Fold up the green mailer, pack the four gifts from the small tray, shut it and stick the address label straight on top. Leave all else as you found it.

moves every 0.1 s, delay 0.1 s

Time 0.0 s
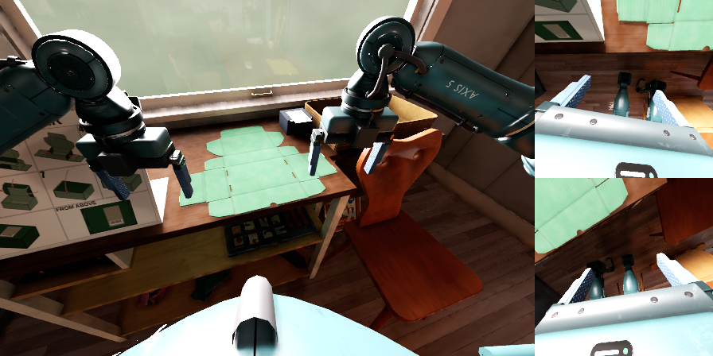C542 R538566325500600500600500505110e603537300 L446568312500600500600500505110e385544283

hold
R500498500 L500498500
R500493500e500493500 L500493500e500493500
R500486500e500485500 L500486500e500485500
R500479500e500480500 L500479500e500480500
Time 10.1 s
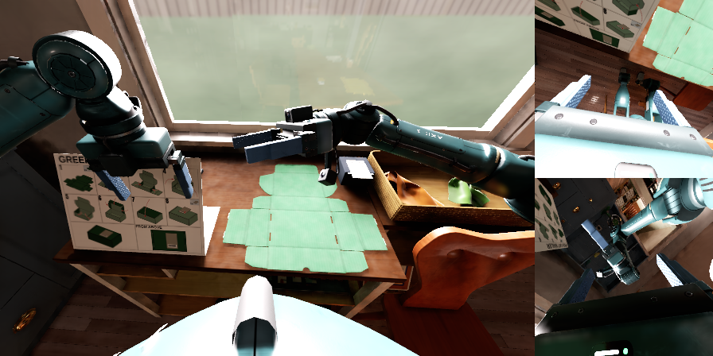C542 R488540314405497470528451417110e606552297 L446568312500600500600500505110e384544283

R497504558432524506500e501515495
R502521560431523505500e501514495
R506535559432522504500
R510547554434522504500
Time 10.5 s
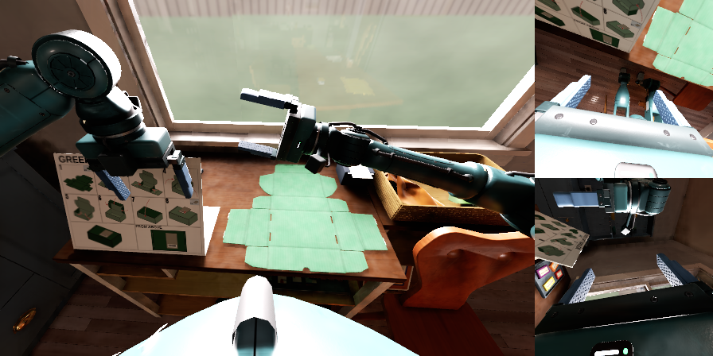C542 R487544338403483517516402491110e607557295 L446568312500600500600500505110e385544283

R513555546437523503500
R517558539441524502500
R521558532446524501500
R525555525452525500500
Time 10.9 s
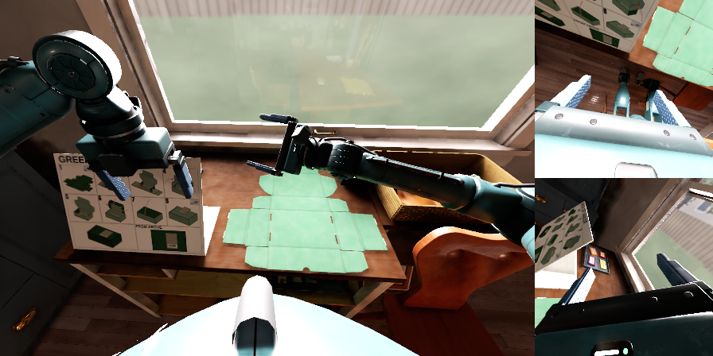C542 R493567357416513552530430565110e606562294 L446568312500600500600500505110e385544283

R528551518456526498500e497502502
R531547512459526498500
R533543506463526497500
R533539499465526497500
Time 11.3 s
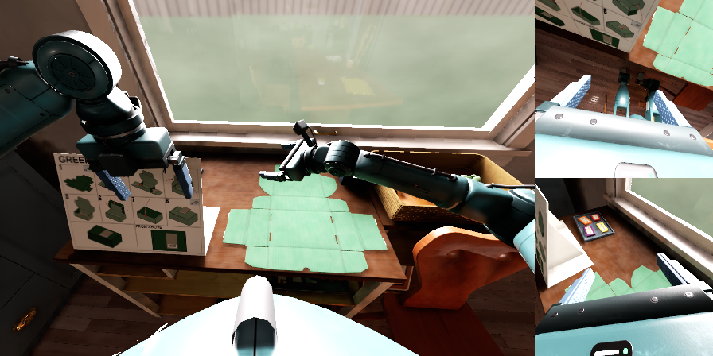C542 R505589364438552559558478579110e604564294 L446568312500600500600500505110e385544283

R532534494468526496500
R531529489470525495500
R529525485473524495500e495503503
R528521482475522494500e495505502
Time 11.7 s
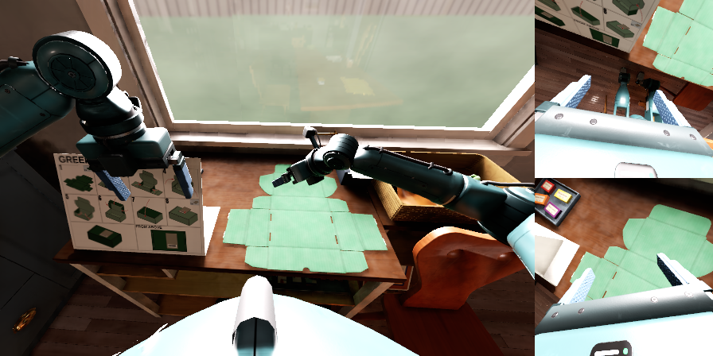C542 R517601361460577549581504559110e603564295 L446568312500600500600500505110e385544283

R526518479476520494500e496503502
R524513479479519494500e496502502
R521510479482517493500
R519507480483515493500
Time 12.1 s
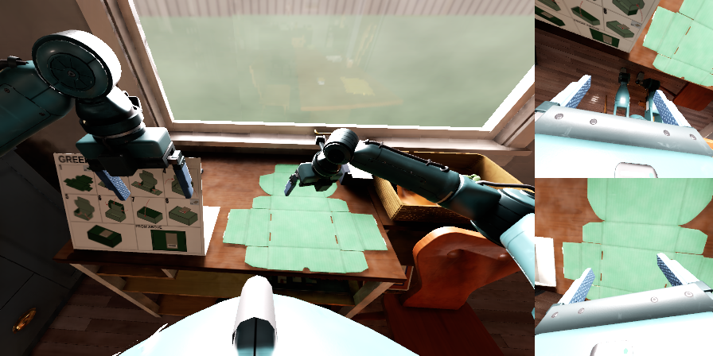C542 R530609352482595526596512525110e601565296 L446568312500600500600500505110e385544283

R517505482485513493500
R515503483488512494500e497502501
R512501485490510495500e498503500
R509501487491507496500e498502501
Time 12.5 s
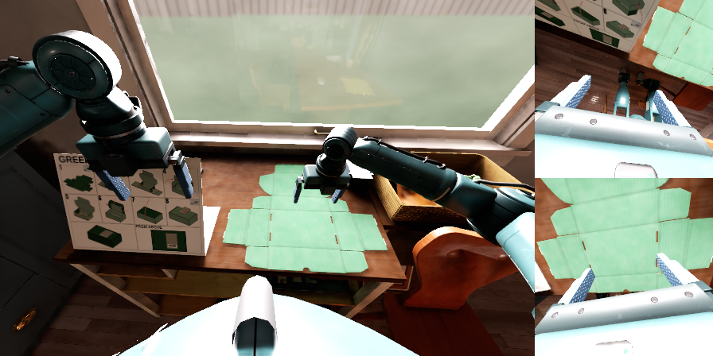C542 R537611344495599509600505504110e600566297 L447568312500600500600500505110e385544283

R507500491493505496500e497501502
R505499494496504497500
R503499497498503498500
R502500498
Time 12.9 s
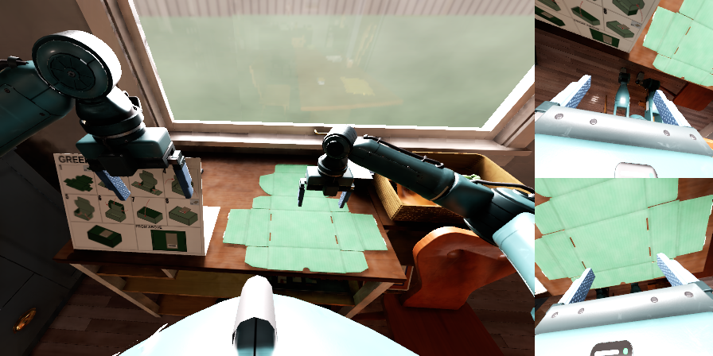C542 R540611340500600501600500496110e600566297 L446568312500600500600500505110e385544283

hold
hold
hold
R500504500500500500490 L507512501500501500460e501497501
R500508500 L514525502500501500460e500494501
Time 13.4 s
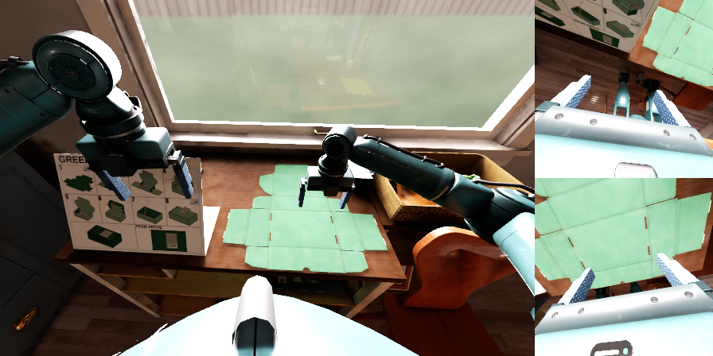C542 R540611340500600500600500495110e600566297 L447569312500600500600500505109e385544283

R500510500 L521537504500502500460e504491505
R500511500 L526546505500502500460e510502511
R500514500 L530553505500502500460e516515516
R500516500 L532556505500503499460
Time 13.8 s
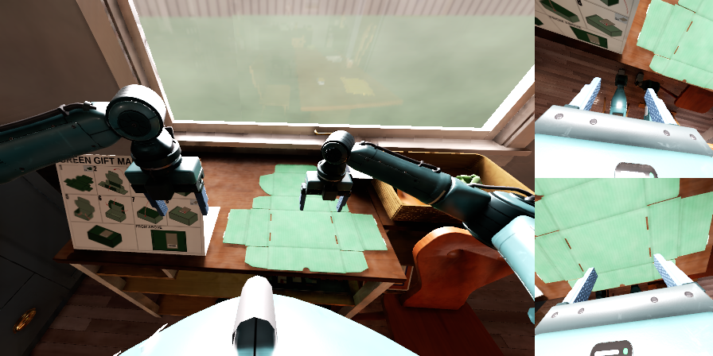C542 R540615340500600500600500495100e600567296 L456586314499600499600501502073e387542286

R500515501500499500500 L532555505501503499460
R500515500 L532556505501502499460
R500514499 L531554505501502499460
R500512500 L529550505500503500460
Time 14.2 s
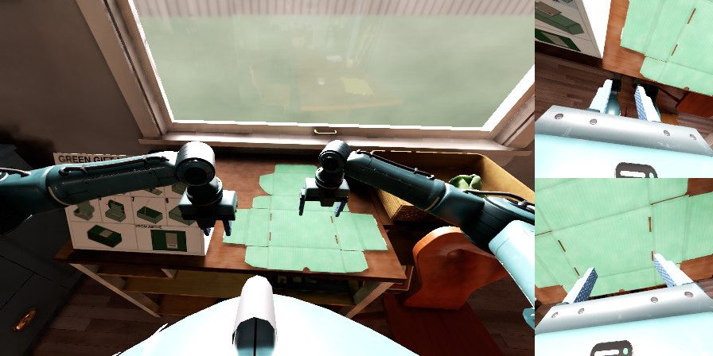C542 R540622340500600500600500496100e599570295 L470610316500600500600500499037e397554293

R500509500 L523540504500502500467
R500507500 L517529503501501499500
R500504500 L509515502
L503505501
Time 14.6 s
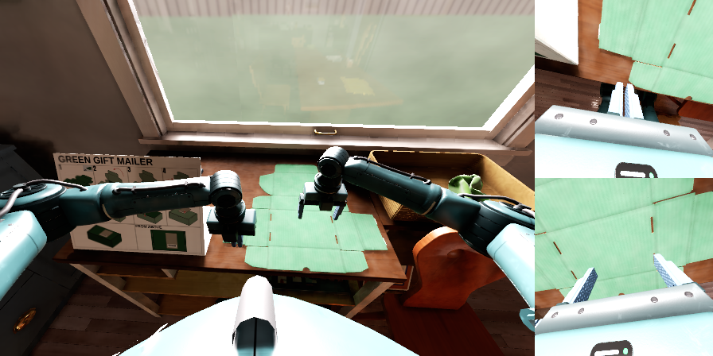C542 R540625340500600500600500496100e599572295 L479625317500600500600500496001e407563297

L500500500500500500500
R500500500
L500500500
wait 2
R501513501 L498508502
R501525503 L497516504
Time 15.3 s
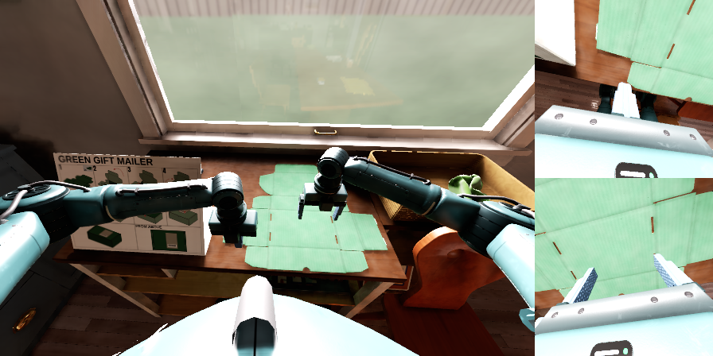C542 R540626340500600500600500496100e599572295 L479626318500600500600500496000e407564297

R501528503 L495523506
R501524502 L496524507
R501519501 L496522504
R501516500 L498518503
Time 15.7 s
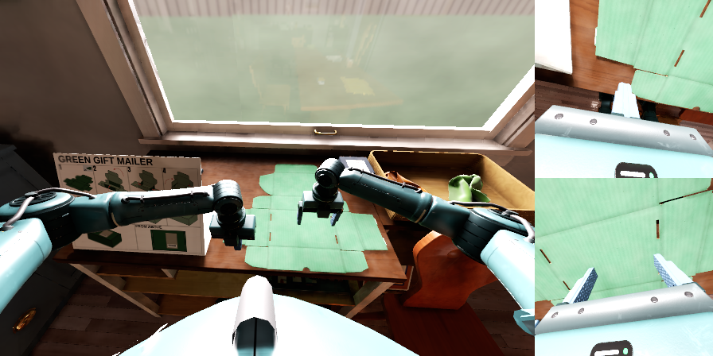C542 R540636341500600500600500496100e597576294 L477634320500600500600500496000e407568295

R500515500 L500516501
R500515500 L501516501
R500515500 L500515500
R500515500 L500514500
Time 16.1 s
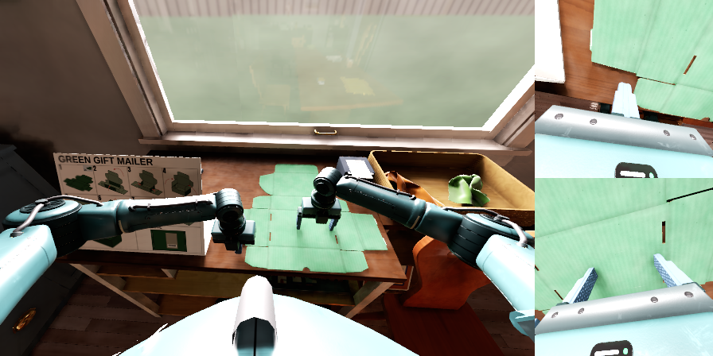C542 R540642342500600500600500496100e596578293 L477642321500600500600500496000e408571295

R500516500 L501509501
L501508501
hold
hold
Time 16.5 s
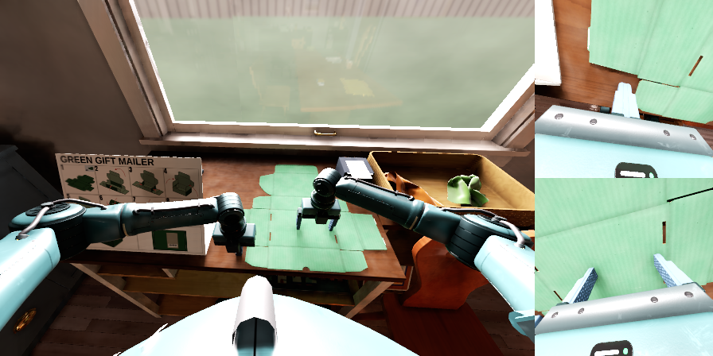C542 R541643343500600501600500496100e596579294 L477644321500600500600500496000e409573295

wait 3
L504506501
L508504501
L512502501
L513501501
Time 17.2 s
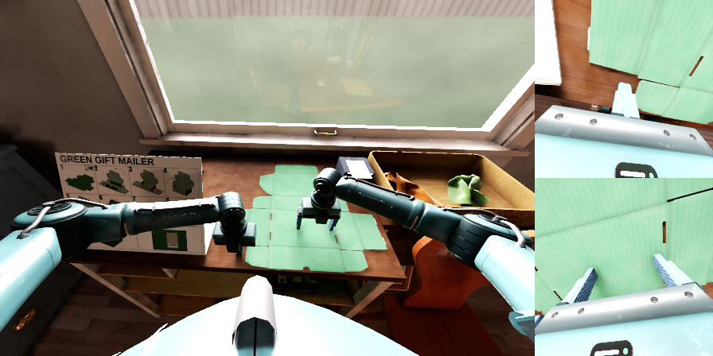C542 R541643343500600500600500496100e596579294 L478644321499600500600501496000e410573296

hold
L503500501500500498500
L505494501499500492500
L506487501499500485500
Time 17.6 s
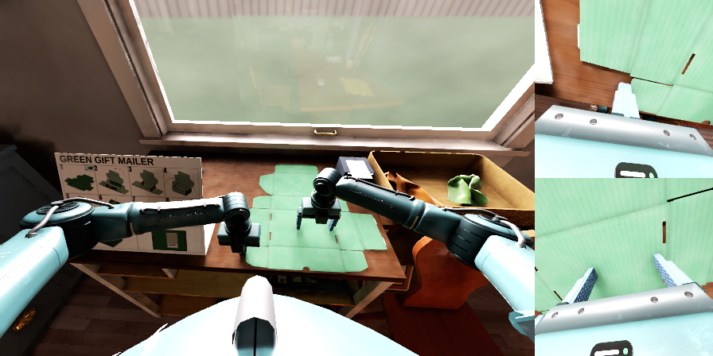C542 R541643342500600500600500496100e596579294 L480644321500600500600500496000e412573296

L508484501499501480500
L510486501499501479500
L513488501499500481500
L518488501499500484500
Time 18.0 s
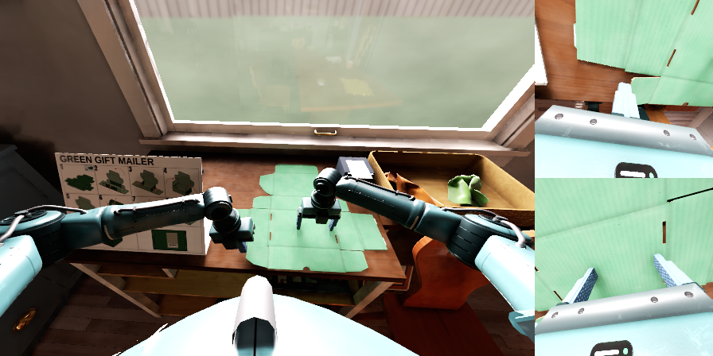C542 R541643342500600500600500496100e596579294 L482638321523597499597477496000e402573290

L523488500499500490500
L528491500
L528494500e518500512
R500516499 L529496500e521500513
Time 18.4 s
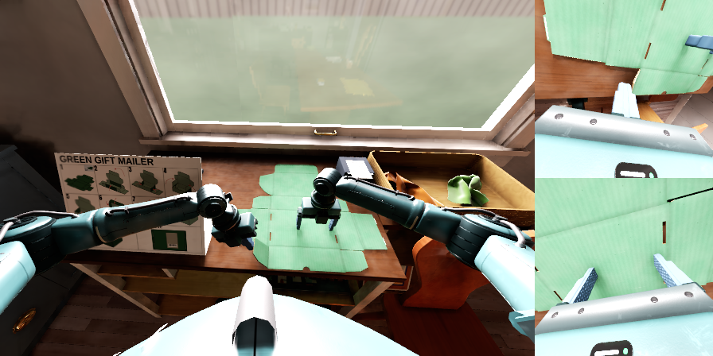C542 R540643342500600500600500496100e596579294 L489633321537593498593463496000e402574289

L533500500e525503513
L535504500
L532511500
L528516500
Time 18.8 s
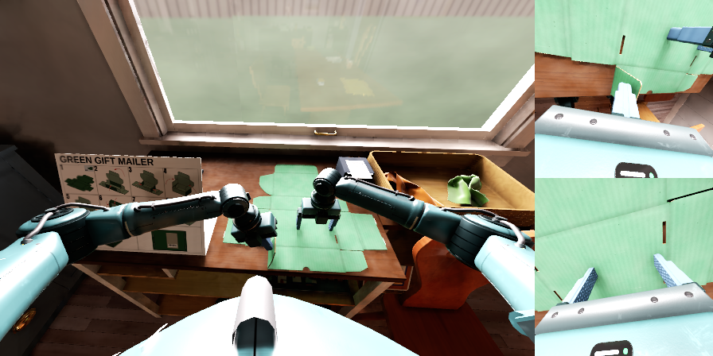C542 R541643342500600500600500496100e596579294 L503633320537593498593463496000e412576295

L520519501
L514519501
L507513501
hold
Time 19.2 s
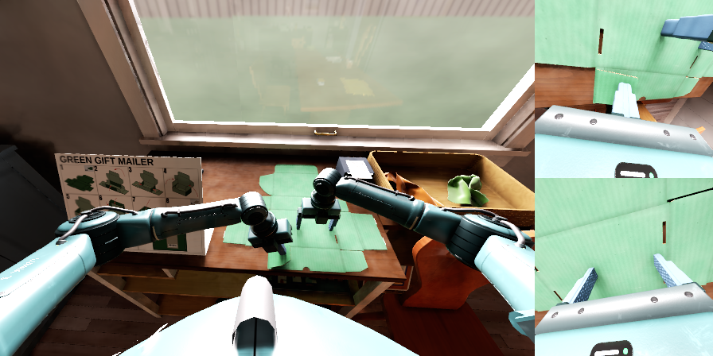C542 R541643342500600500600500496100e596579294 L512640320537593498593463496000e421580296

hold
hold
hold
hold
L500503503
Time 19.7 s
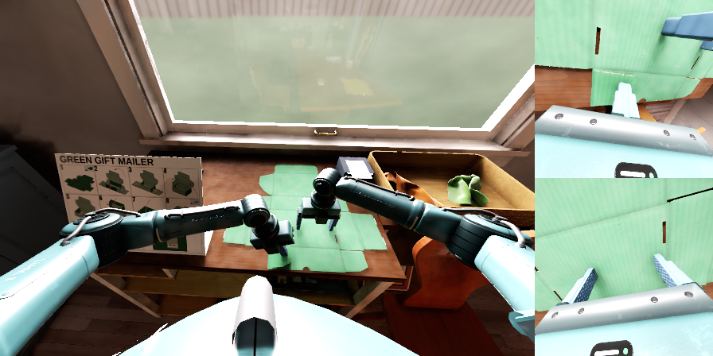C542 R541643342500600500600500496100e596579294 L512641320537593499593463496000e422581296

hold
hold
R500515499 L496492502500500502500
R500513499 L491482503500500505500
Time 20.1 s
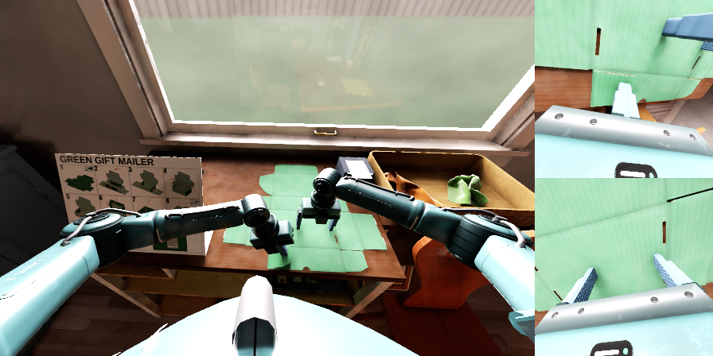C542 R541643343500600501600500496100e596579294 L512641320537593498593463496000e422581296

R500511499 L486474503501500508500
R500510499 L481472505501500511500e497476512
R500508497 L477477513502500513500e498474512
R500507495 L474485522503500513500
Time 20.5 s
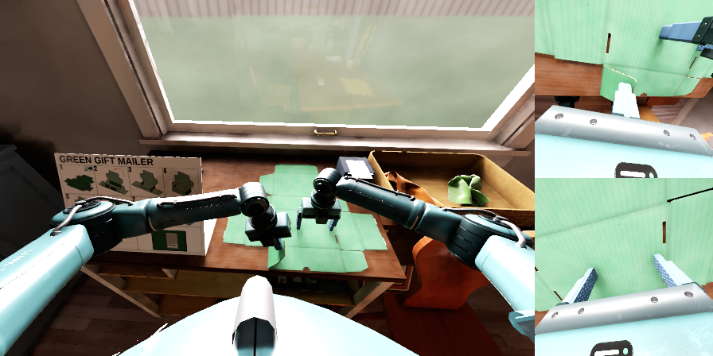C542 R541643342500600500600500496100e596579293 L508632320529596499596471496000e420574299

R500507490 L473498535505500510500
R500507486 L473508544507499507500
R501507484 L474513548508499506500
R502507484e507499495 L475513549509499505500
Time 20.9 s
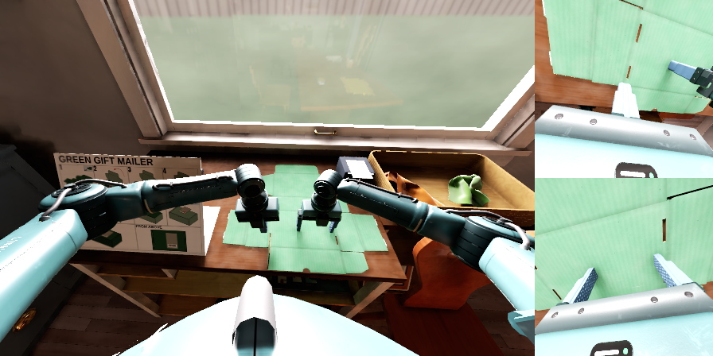C542 R540642340500600501600500496100e597579292 L495629334513599507599488495000e419567301

R502507484 L476512548509500505500
R502507484 L476512546508500505500
R501508487 L480511540507499505500e507497503
R501510491 L484511531506499504500
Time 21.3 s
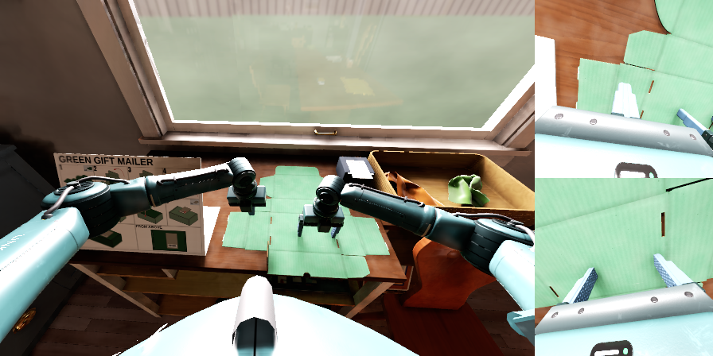C542 R541643334500600502600500496100e600578290 L484634354505598518600496495000e421567302

R501511494 L491514520504500502500
R501513494 L497518510502500501500
R501515495 L500519504
R501516495 L501517501
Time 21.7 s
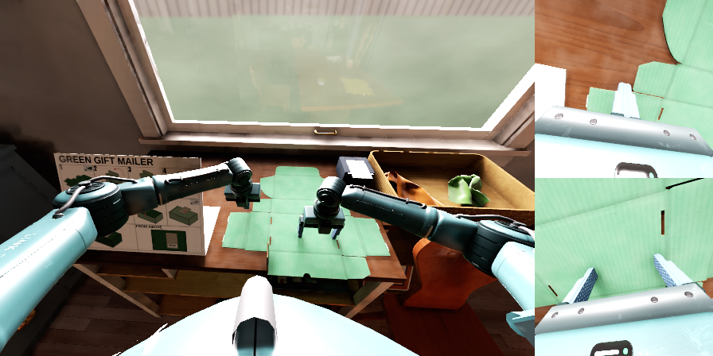C542 R541643334500600502600500496100e601578290 L480640363501597523600500496000e424568302

L500512500
hold
hold
hold
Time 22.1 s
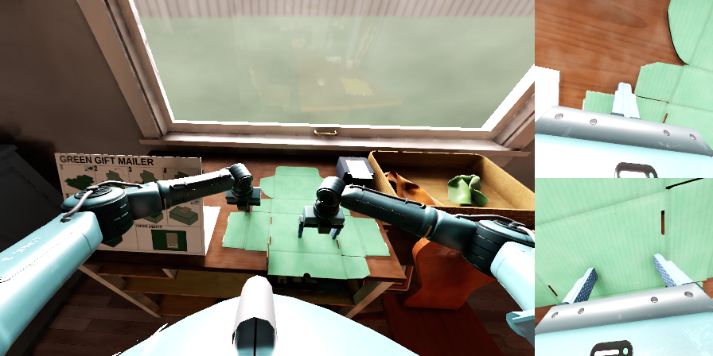C542 R541643334500600502600500496100e601578290 L480643363501597524600500496000e425570302

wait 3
L500500506501500500500
L499496509502500500500
L499499510503500500500
L499506507
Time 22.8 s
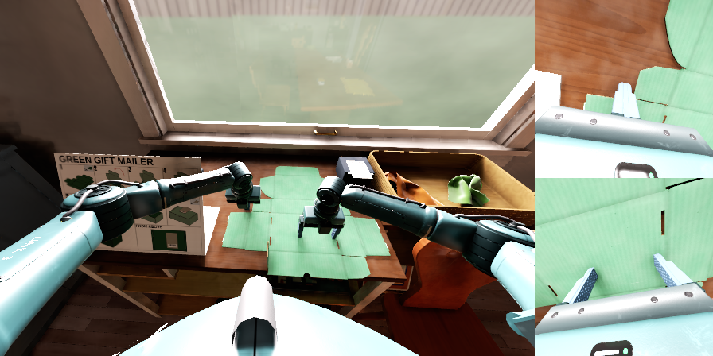C542 R541643334500600501600500496100e601578290 L480642365501597526600500496000e426569302

L500508503
hold
hold
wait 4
L504504501
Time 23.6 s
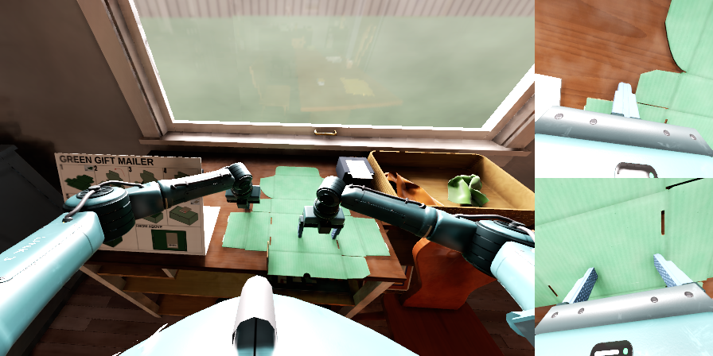C542 R541643334500600502600500496100e601578290 L479643366501596527600501496000e426570303

L508503501
L512503500500501499500
L513502500
hold
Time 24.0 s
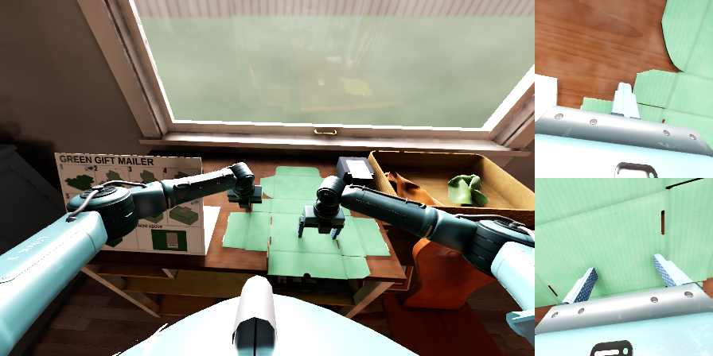C542 R541643334500600501600500496100e601578290 L481643366501596527600500495000e428570303

L505501500500500498500
L505493501500500492500
L507483501499500486500e480495497
L512477501499500484500
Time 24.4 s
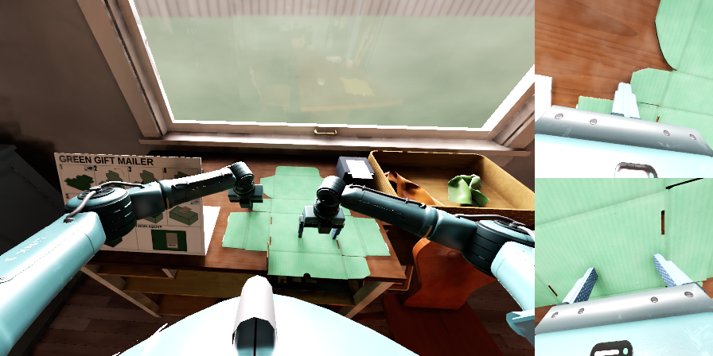C542 R541643334500600501600500496100e601578290 L483641366507596527600494495000e427570302

L517478501499500486500
L523483502500500486500
L529489503500500486500
L533496500499501488500
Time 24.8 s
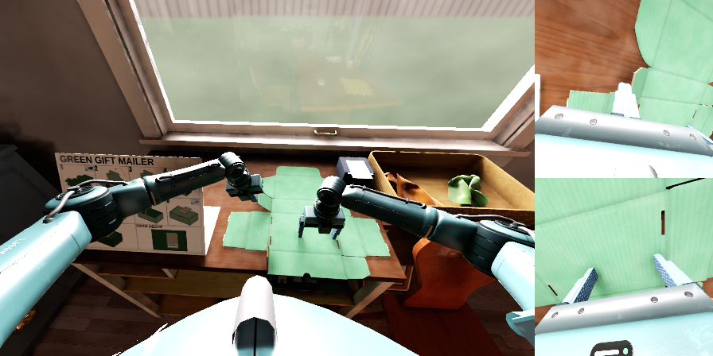C542 R541643334500600501600500496100e601578290 L489632367526593527596474496000e421569301

L533499499499501491500
L535502498500500494500
L536505498
L533511499500500499500e527503503
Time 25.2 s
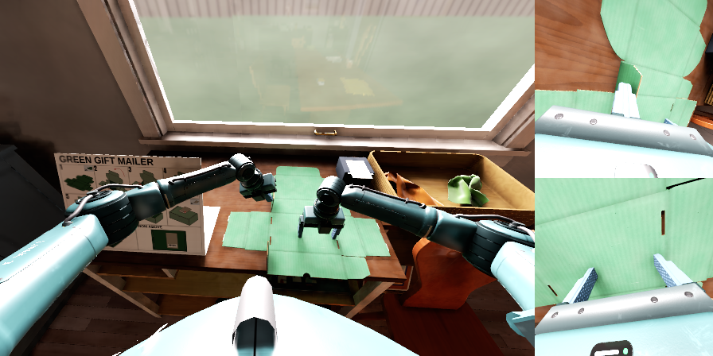C542 R541643334500600501600500496100e601578290 L501632366537589526593463495000e427572302

L527516499e526504502
L519519500e521507499
L513519500e517507499
L507513501
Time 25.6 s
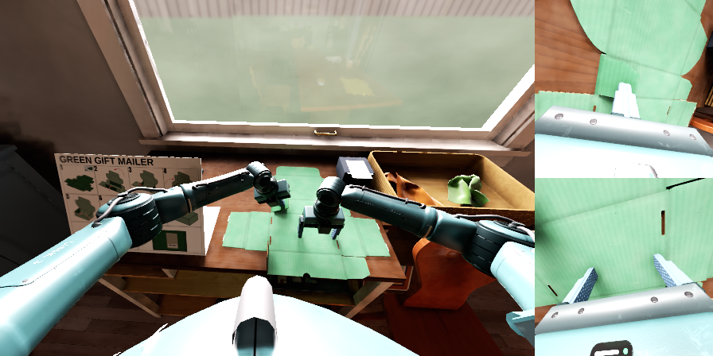C542 R541643334500600501600500496100e601578290 L514639365537589526593463495000e437574302

hold
hold
R502509498498500500460 L496492501499500502500
R503500500498500500460 L491482501499500505540
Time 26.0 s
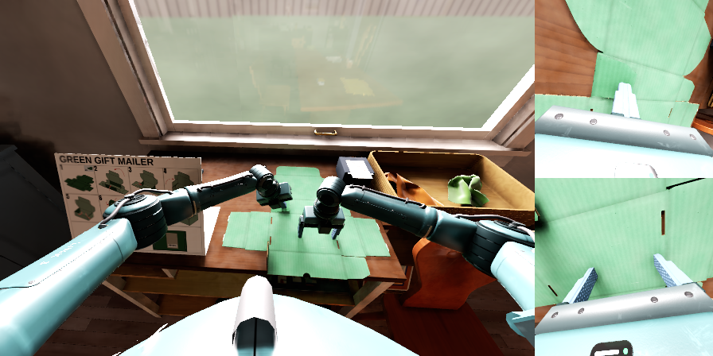C542 R541643334500600501600500496100e601578290 L515640365537589526593463495000e440575302

R506489503499500500460 L487476498496501508540
R510479505500500501460 L486476493493502510540
R517477500500501501460 L486479491490502510540
R523482493500500500460 L487484489487503510540
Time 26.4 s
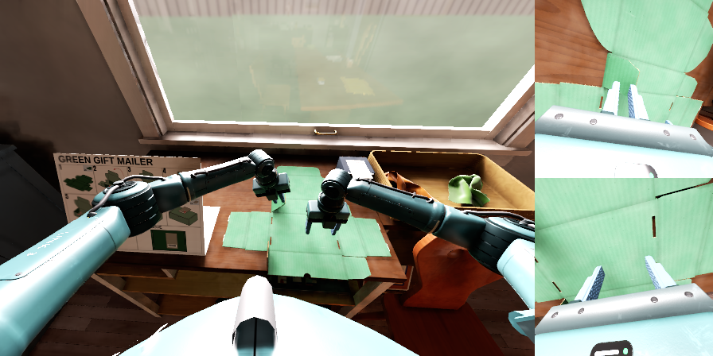C542 R544637335500600500600500496067e602576290 L509630363527595519596474496021e438569304

R524488490500500500460 L488486488486503510540
R522493489500500500460 L491487487488503509540
R520498488499500500460 L501495483493502508500
R519501486499500500464 L513504477497501508500
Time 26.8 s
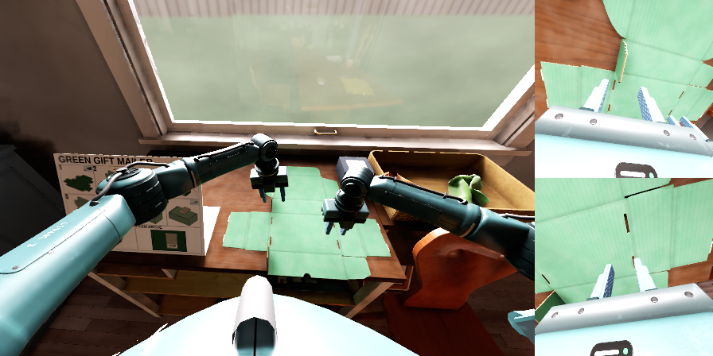C542 R554632330500600500600500496031e611572284 L505624357514599501599486496057e441563306

R524504481500500500500 L520509472500500508500
R529505477 L522512471501500508500
R532505474 L521518472500500506500e519505497
R533505473 L519523476500500504500
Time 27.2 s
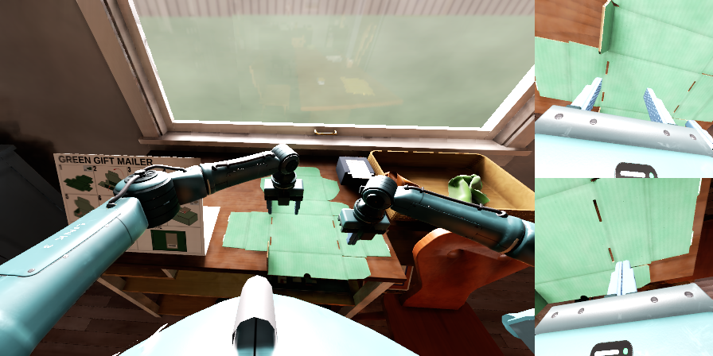C542 R565634322500600500600500496000e619568275 L513628346503600500600497495074e448564306

R532505473 L513523483
R529505476 L508520490
R522506482 L503517496
R515509487 L501516498
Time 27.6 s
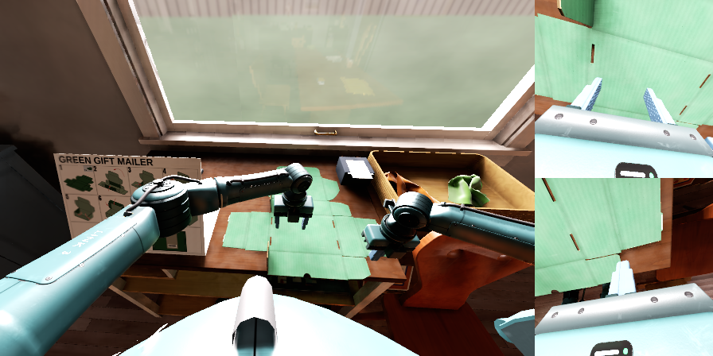C542 R577636311499600500600501495000e628561262 L518638339500600500600500495074e453568304

R508513493 L501515499
R504516497 L500515500
R501516499 L500515501
R499514499 L500513500
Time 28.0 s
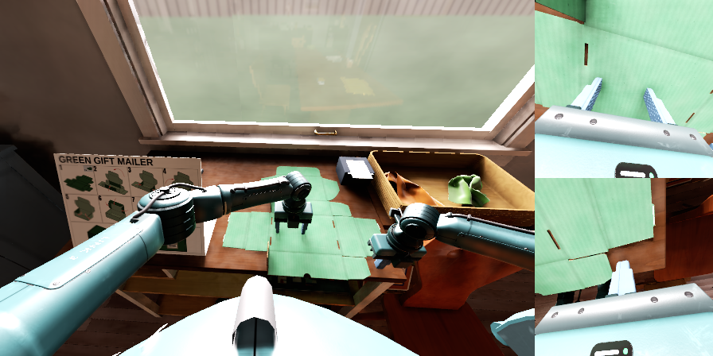C542 R581641308499600499600501495000e629559259 L518643339500600500600500495075e455571302

R499510500 L500514500
hold
hold
hold
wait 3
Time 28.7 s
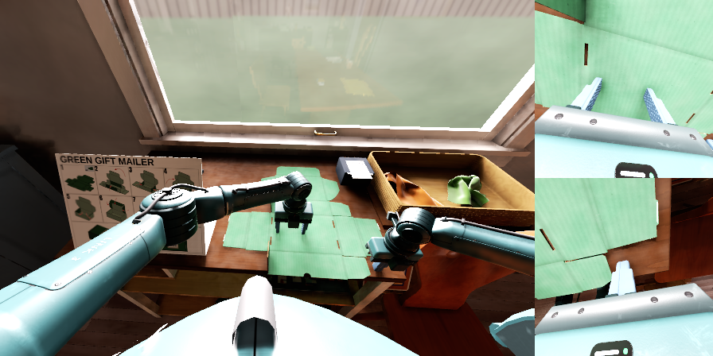C542 R580644309500600500600500495000e629561260 L519643340500600500600500495075e456571303

R496502503500500500500
R492502503
R488501504500500500500
R488500504 L500514500
R491500503
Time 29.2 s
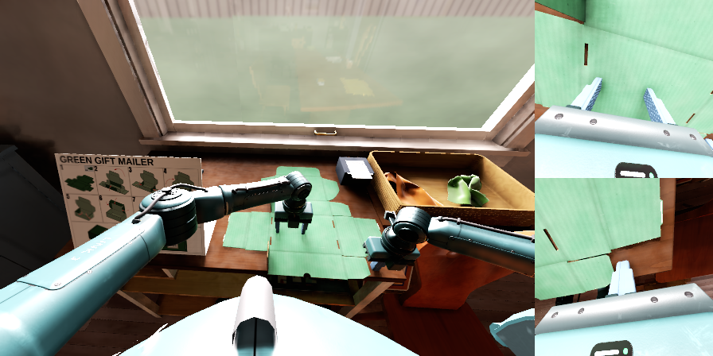C542 R578643309501600500600499495000e628562261 L519643340500600500600500495075e456571303

R497499502500500501500
R496493502501500508500
R495487502501500515500
R493486502501500519500
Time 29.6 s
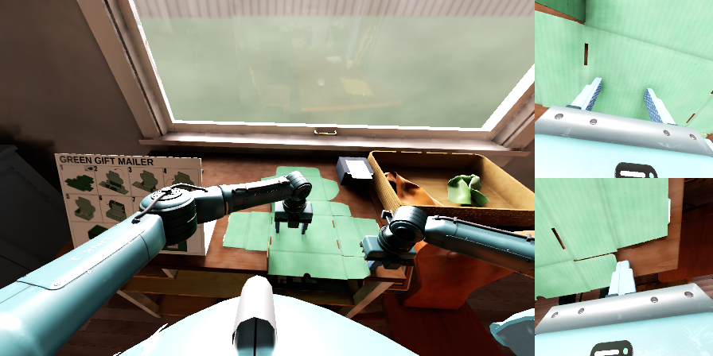C542 R576642309497600500600503495000e628562261 L518643340500600500600500495075e456571303

R492488502501500520500
R488488502501500519500
R483488503501500516500
R478489503501500510500
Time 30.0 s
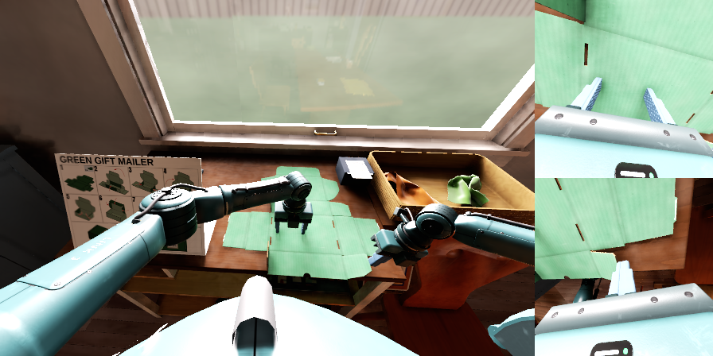C542 R574637310471596501596529495000e631555255 L518643340500600500600500495075e456571303

R473491503
R473493503
R471496503e494510515
R467500504
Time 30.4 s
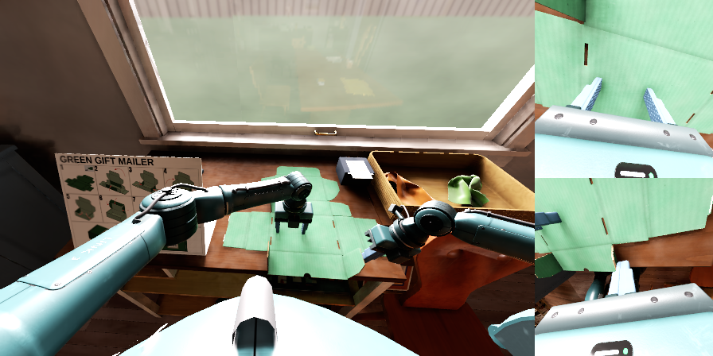C542 R565632310463593502593537495000e631556256 L519643340500600500600500495075e456571303

R465504504
R467511503
R472516502
R480520502
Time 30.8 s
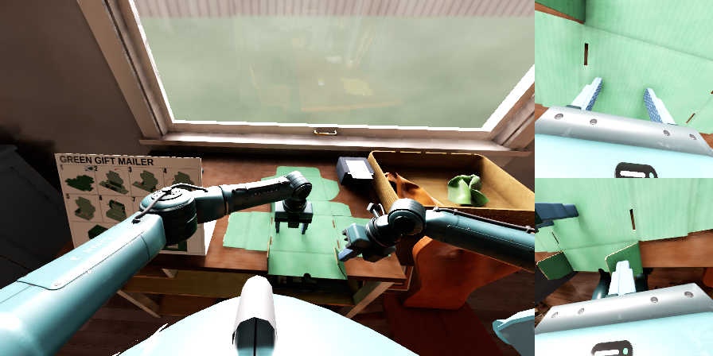C542 R551633311463593502593537495000e627564264 L519643340500600500600500495075e456571303

R487519502
R494513501
hold
R500502501
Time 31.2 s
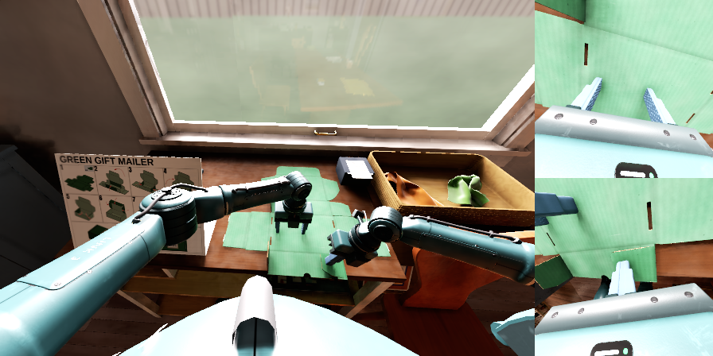C542 R544640311463593502593537495000e623570268 L519643340500600500600500495075e456571303

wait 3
R501502502
hold
hold
R507495494499500495500
R513488485499500490500
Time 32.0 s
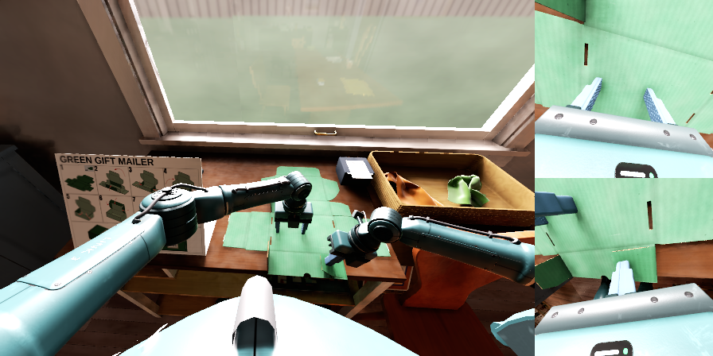C542 R545640311464593502593537495000e623570268 L519643340500600500600500495075e456571303

R520488475499500486500
R524494471499500485500
R524500473499500487500
R521503477499500490500
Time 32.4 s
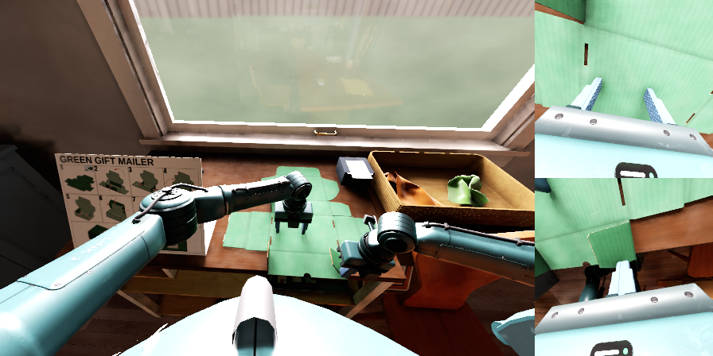C542 R553636300483598501598517495000e626566265 L519643340500600500600500495075e456571303

R512503487
R504501498500500498500
R501500508
R501497515501500500500
